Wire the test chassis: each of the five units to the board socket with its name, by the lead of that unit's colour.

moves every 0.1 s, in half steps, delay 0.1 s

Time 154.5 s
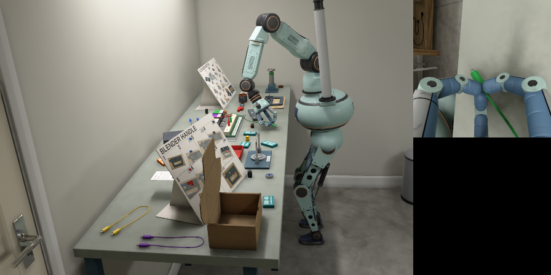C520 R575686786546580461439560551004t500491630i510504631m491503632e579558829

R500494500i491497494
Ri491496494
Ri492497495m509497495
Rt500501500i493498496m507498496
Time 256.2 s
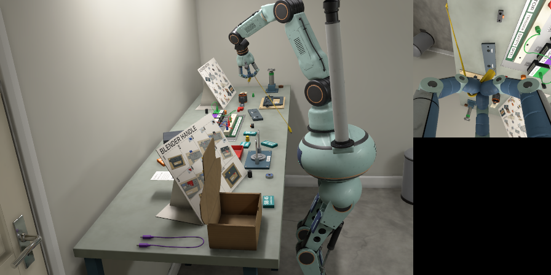C520 R548625805526591531416505555001t500490634i505502631m492505634e584537723

R426568549504510476500t500507495i494497496m510494492
R433574551504510476500t500508494i493497495m511493491
R441580549505508478500i492496495
R451590542505506482500
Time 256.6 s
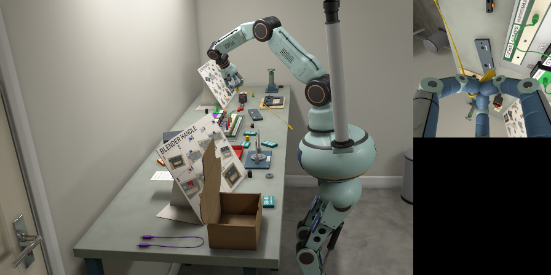C520 R531641817548582530425521562001t500490633i505502631m492505634e558565743

R460598532505506487500
R474602521503502492500
R486600513503500497500
R494576505
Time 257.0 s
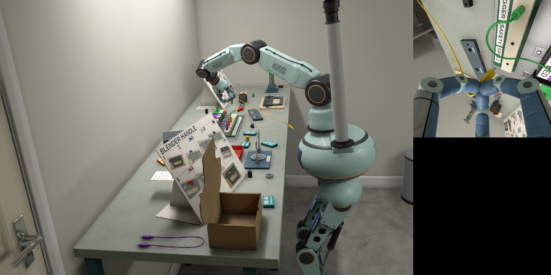C520 R524660823556577530429527565001t500490634i505502631m492505634e550584749

R498554501t500507495i494497496m510494492
R500528500t500506496i495498497m508494493
R500508500500500500500
hold
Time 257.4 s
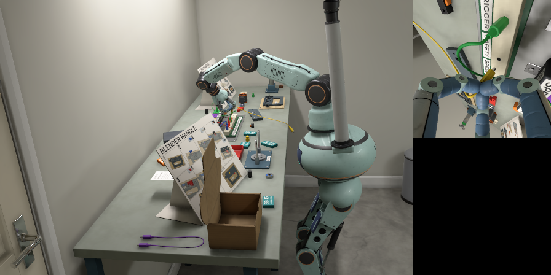C520 R524672824556577530429526566001t500490634i505502631m492505634e548592750

hold
hold
hold
hold
